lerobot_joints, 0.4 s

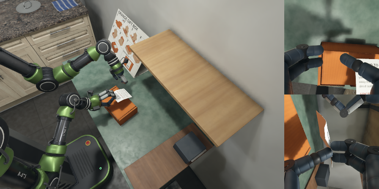R joints -48 -15 120 -34 -83 51, 472 -43 172, 98 -12 -18, 19 4 98, 0, tips 0 -7 129, 12 6 130, -12 6 130. L joints -11 15 100 38 -94 117, 559 59 139, 7 -3 -100, 13 -99 4, 26, tips 0 22 130, 12 -21 131, -12 -21 131. Torso joints 754. Base. Camera 328 -500 925, 31 43 -85, 83 -56 1
{"right_j1.pos": -48.4, "right_j2.pos": -15.3, "right_j3.pos": 119.7, "right_j4.pos": -33.6, "right_j5.pos": -82.7, "right_j6.pos": 51.5, "right_grip.pos": 0, "right_thumb_x.pos": 0.0, "right_thumb_y.pos": -7.0, "right_thumb_z.pos": 128.6, "right_index_x.pos": 11.5, "right_index_y.pos": 6.3, "right_index_z.pos": 129.7, "right_middle_x.pos": -11.5, "right_middle_y.pos": 5.9, "right_middle_z.pos": 130.3, "left_j1.pos": -10.7, "left_j2.pos": 14.7, "left_j3.pos": 99.7, "left_j4.pos": 38.4, "left_j5.pos": -93.9, "left_j6.pos": 116.6, "left_grip.pos": 21, "left_thumb_x.pos": 0.0, "left_thumb_y.pos": 22.2, "left_thumb_z.pos": 129.7, "left_index_x.pos": 11.5, "left_index_y.pos": -21.0, "left_index_z.pos": 130.6, "left_middle_x.pos": -11.5, "left_middle_y.pos": -21.2, "left_middle_z.pos": 130.5, "t1.pos": 753.7, "forward.pos": 0.0, "left.pos": 0.0, "turn_left.pos": 0.0}

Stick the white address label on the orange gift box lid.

{"right_j1.pos": -47.5, "right_j2.pos": -15.8, "right_j3.pos": 119.0, "right_j4.pos": -34.3, "right_j5.pos": -80.7, "right_j6.pos": 52.0, "right_grip.pos": 0, "right_thumb_x.pos": 0.0, "right_thumb_y.pos": -2.5, "right_thumb_z.pos": 125.9, "right_index_x.pos": 11.5, "right_index_y.pos": 1.7, "right_index_z.pos": 126.9, "right_middle_x.pos": -11.5, "right_middle_y.pos": 2.1, "right_middle_z.pos": 128.2, "left_j1.pos": -13.0, "left_j2.pos": 15.0, "left_j3.pos": 98.4, "left_j4.pos": 37.9, "left_j5.pos": -92.6, "left_j6.pos": 118.3, "left_grip.pos": 21, "left_thumb_x.pos": 0.0, "left_thumb_y.pos": 22.2, "left_thumb_z.pos": 129.8, "left_index_x.pos": 11.5, "left_index_y.pos": -20.7, "left_index_z.pos": 130.4, "left_middle_x.pos": -11.5, "left_middle_y.pos": -20.8, "left_middle_z.pos": 131.2, "t1.pos": 753.7, "forward.pos": 0.0, "left.pos": 0.1, "turn_left.pos": 0.0}
